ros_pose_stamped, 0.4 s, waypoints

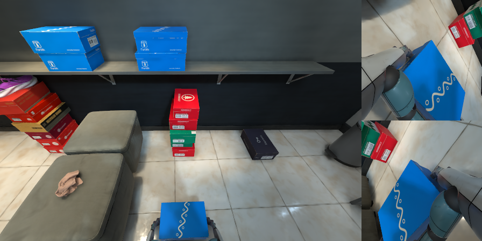R 438 -100 117, 27 93 -26, 72 -37 -59, 119, tips 21 -44 130, 30 168 125, 6 168 125. L 436 64 117, 32 -91 -26, -70 -42 58, 119, tips 21 44 130, 30 -167 125, 6 -168 126. Base. Head 0 42. Camera 303 0 1100, 74 0 -67, 0 -100 0
right_pose: {position: {x: 0.4379, y: -0.0996, z: 0.1166}, orientation: {x: -0.754, y: -0.248, z: -0.344, w: 0.502}}
right_gripper: {position: 0.1190}
right_thumb: {thumb_x: 0.0212, thumb_y: -0.0444, thumb_z: 0.1300}
right_index: {index_x: 0.0296, index_y: 0.1676, index_z: 0.1247}
right_middle: {middle_x: 0.0057, middle_y: 0.1684, middle_z: 0.1253}
left_pose: {position: {x: 0.4361, y: 0.0640, z: 0.1173}, orientation: {x: 0.761, y: -0.230, z: 0.361, w: 0.488}}
left_gripper: {position: 0.1190}
left_thumb: {thumb_x: 0.0214, thumb_y: 0.0438, thumb_z: 0.1304}
left_index: {index_x: 0.0302, index_y: -0.1669, index_z: 0.1245}
left_middle: {middle_x: 0.0062, middle_y: -0.1685, middle_z: 0.1256}
base: {forward: 0.0000, left: 0.0000, turn_left: 0.000}
head: {pan: 0.001, tilt: 0.733}

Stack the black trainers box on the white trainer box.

right_pose: {position: {x: 0.4479, y: -0.0796, z: 0.1866}, orientation: {x: -0.742, y: -0.238, z: -0.345, w: 0.523}}
right_index: {index_x: 0.0303, index_y: 0.1532, index_z: 0.1342}
right_middle: {middle_x: 0.0059, middle_y: 0.1535, middle_z: 0.1355}
left_pose: {position: {x: 0.4461, y: 0.0540, z: 0.1773}, orientation: {x: 0.766, y: -0.220, z: 0.360, w: 0.486}}
left_thumb: {thumb_x: 0.0209, thumb_y: 0.0441, thumb_z: 0.1299}
left_index: {index_x: 0.0302, index_y: -0.1535, index_z: 0.1343}
left_middle: {middle_x: 0.0061, middle_y: -0.1536, middle_z: 0.1345}
base: {forward: -0.0004, left: 0.0004, turn_left: 0.000}
head: {pan: 0.004, tilt: 0.735}
